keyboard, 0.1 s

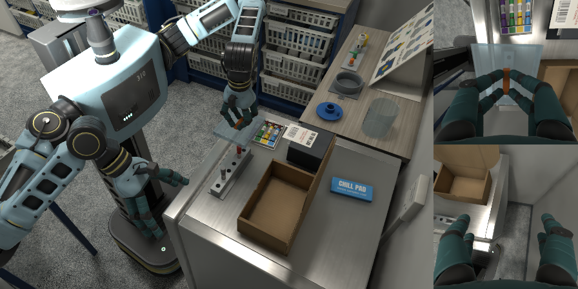R -140 610 345, 54 82 -20, -35 0 -94, 112, tips 19 -66 131, 19 66 131, -19 66 131, -19 -66 131. L 33 674 656, 0 100 0, 85 0 -53, 6, tips 19 12 130, 19 -10 130, -19 -11 131, -19 12 131. Base. Camera 855, -4 76 64, 100 5 0

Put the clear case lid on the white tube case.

L> x6 B 3 -4 1.1
